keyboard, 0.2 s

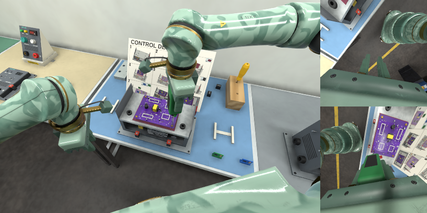R 49 358 284, 0 100 1, -18 -1 98, 42. L -209 423 175, 0 100 -2, 23 -2 -97, 22. Base. Camera 646, 0 80 59, 100 0 0

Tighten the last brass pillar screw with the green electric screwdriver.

R> x10
